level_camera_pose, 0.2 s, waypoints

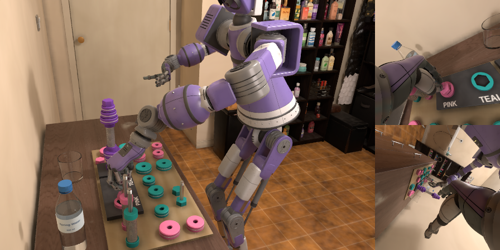R -161 474 1514, -80 15 -59, 59 0 -81, 96, tips 15 -12 123, 21 106 124, 4 106 125, -13 107 122. L -183 580 815, 1 100 1, 82 -1 58, 3, tips 15 -37 124, 23 -54 125, 6 -57 125, -10 -43 56. Base. Camera 677, 1 42 91, 100 -3 0
R460618629420515441559500419096t500500500i500500500m500500500r500500500 L454645454501600501582499558003t500500500i500500500m500500500r500500500 B500500500

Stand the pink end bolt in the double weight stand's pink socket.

L454645453500600501582499558000t500492497i499503499m500506497
